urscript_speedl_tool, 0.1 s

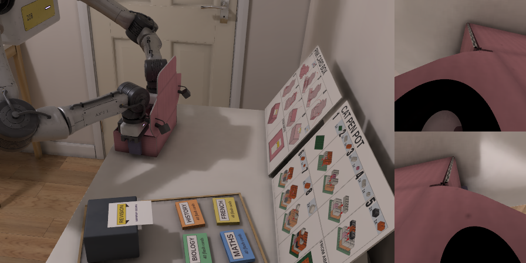R -167 654 1002, 1 100 0, -23 0 -97, 10. L -121 653 1207, 0 100 0, -23 0 -97, 9. Base. Camera 1473, 1 51 86, 100 -3 0

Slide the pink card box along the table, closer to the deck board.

speedl(in_tool([0.076, -0.001, -0.021, -0.02, -0.03, -0.01]), a=5) # right
rq_move(231) # right
speedl(in_tool([0.069, -0.008, 0.000, 0.00, 0.00, 0.00]), a=5) # left
rq_move(232) # left
set_base([0.000, 0.000, 0.00])
